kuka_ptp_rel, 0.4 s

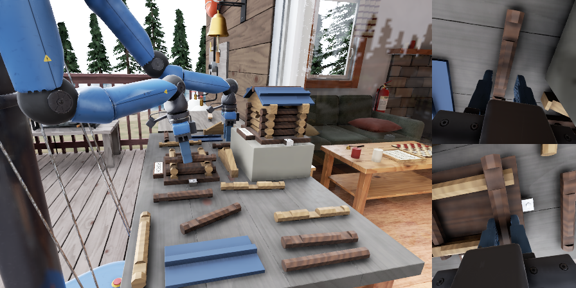R joints -42 -1 98 -7 -90 41, 379 16 78, 17 0 -98, 0 -100 0, 22. L joints 10 30 51 0 -81 -13, 593 306 51, 0 0 -100, -5 -100 0, 36. Torso joints 794. Base. Camera 314 -715 362, 20 93 -31, 98 -21 2

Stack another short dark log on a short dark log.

R: PTP_REL {A1 -0.10, A2 0.01, A3 -2.51, A4 -0.02, A5 2.52, A6 0.40}
R: GRIP(0.1)
L: PTP_REL {A1 -0.04, A2 2.71, A3 -9.70, A4 -0.01, A5 6.94, A6 0.12}
